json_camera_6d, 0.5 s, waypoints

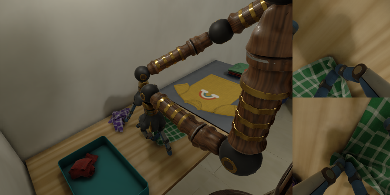R 4 111 1130, 8 82 56, 18 54 -82, 0, tips 0 -2 180, 115 0 177, 6 14 180, -123 0 175. L 37 213 976, 8 82 57, -77 41 -48, 0, tips 0 -4 174, 116 0 177, 0 -21 174, -129 0 171. Base. Camera 778, -8 -82 -57
{"right": {"position": [0.004, 0.111, 1.130], "rotation": [0.981, -0.169, 0.100, 0.177, 0.544, -0.820], "gripper": 0.000, "thumb": [0.000, -0.002, 0.180], "index": [0.115, 0.000, 0.177], "middle": [0.006, 0.014, 0.180], "ring": [-0.123, 0.000, 0.175]}, "left": {"position": [0.037, 0.213, 0.976], "rotation": [0.631, 0.403, -0.663, -0.772, 0.411, -0.485], "gripper": 0.000, "thumb": [0.000, -0.004, 0.174], "index": [0.116, 0.000, 0.177], "middle": [0.000, -0.021, 0.174], "ring": [-0.129, 0.000, 0.171]}, "base": [0.000, 0.000, 0.000]}

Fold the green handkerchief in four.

{"right": {"position": [-0.013, 0.120, 1.133], "rotation": [0.981, -0.163, 0.104, 0.178, 0.550, -0.816], "gripper": 0.000, "thumb": [0.000, 0.033, 0.155], "index": [0.115, 0.000, 0.178], "middle": [0.000, -0.032, 0.141], "ring": [-0.129, 0.000, 0.171]}, "left": {"position": [0.022, 0.224, 0.979], "rotation": [0.632, 0.405, -0.661, -0.772, 0.409, -0.487], "gripper": 0.000, "thumb": [0.000, -0.026, 0.156], "index": [0.116, 0.000, 0.177], "middle": [0.000, 0.011, 0.151], "ring": [-0.129, 0.000, 0.171]}, "base": [0.000, 0.000, 0.000]}
